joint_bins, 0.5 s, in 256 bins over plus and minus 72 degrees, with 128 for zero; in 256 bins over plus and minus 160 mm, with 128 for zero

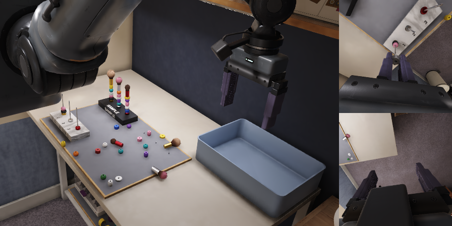R joints 2 132 6 126 -68 38 135, 344 -408 485, 0 0 -100, 0 -100 0, 94. L joints 92 89 -117 111 -66 -9 -129, 321 492 175, 1 0 -100, -87 -50 0, 19. Torso joints 687. Base. Camera -151 -746 792, 57 66 -49, 78 -62 7

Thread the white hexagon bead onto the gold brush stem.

128 128 128 128 128 128 128 255 120 122 124 121 140 128 126 40 128 128 128 128
